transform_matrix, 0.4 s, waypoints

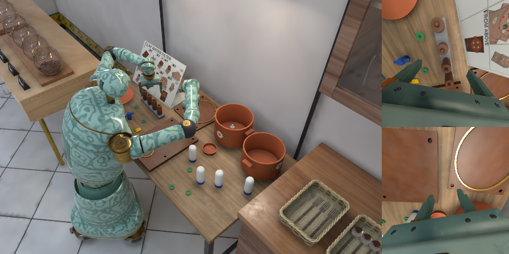R 608 -25 133, 0 0 -100, 87 49 0, 56. L 470 258 140, 0 1 -100, 97 -24 0, 110. Base. Camera 22 -1250 1429, 30 63 -72, 90 -44 -1
right matrix: -0.493 0.870 -0.003 0.608 0.870 0.493 0.002 -0.025 0.003 -0.002 -1.000 0.133; gripper: 0.056
left matrix: 0.239 0.971 -0.003 0.470 0.971 -0.239 0.006 0.258 0.006 -0.004 -1.000 0.140; gripper: 0.110
base: 0.000 0.000 0.000

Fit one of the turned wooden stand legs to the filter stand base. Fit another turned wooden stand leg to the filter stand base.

right matrix: -0.493 0.870 -0.001 0.607 0.870 0.493 0.000 -0.025 0.000 -0.001 -1.000 0.134
left matrix: 0.238 0.971 0.000 0.469 0.971 -0.238 0.005 0.258 0.004 -0.001 -1.000 0.140
base: -0.034 -0.022 0.183
